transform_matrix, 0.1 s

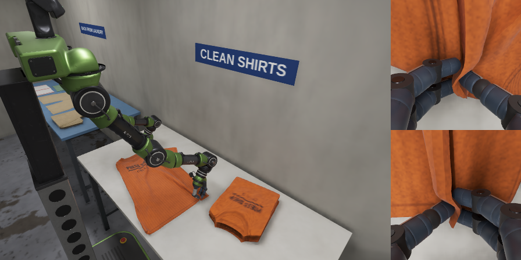R 520 -300 18, 0 0 -100, 99 13 0, 0, tips 0 -9 144, 12 5 145, -12 5 146. L 519 301 18, 0 0 -100, -99 14 0, 0, tips 0 11 144, 12 -4 146, -12 -4 146. Base. Camera -104 -1057 1017, 54 68 -50, 78 -62 -1
right matrix: -0.133 0.991 -0.002 0.520 0.991 0.133 0.002 -0.300 0.002 -0.001 -1.000 0.018; gripper: 0.000; thumb: 0.000 -0.009 0.144; index: 0.012 0.005 0.145; middle: -0.012 0.005 0.146
left matrix: -0.141 -0.990 0.002 0.519 -0.990 0.141 0.001 0.301 -0.001 -0.002 -1.000 0.018; gripper: 0.000; thumb: 0.000 0.011 0.144; index: 0.012 -0.004 0.146; middle: -0.012 -0.004 0.146
base: 0.000 0.000 0.000

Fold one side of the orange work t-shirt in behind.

right matrix: -0.132 0.991 -0.001 0.520 0.991 0.132 0.003 -0.300 0.003 -0.001 -1.000 0.042; thumb: 0.000 0.015 0.130; index: 0.012 -0.013 0.136; middle: -0.012 -0.015 0.135
left matrix: -0.141 -0.990 0.003 0.518 -0.990 0.141 0.000 0.301 -0.001 -0.003 -1.000 0.043; thumb: 0.000 -0.014 0.130; index: 0.012 0.015 0.135; middle: -0.012 0.017 0.135
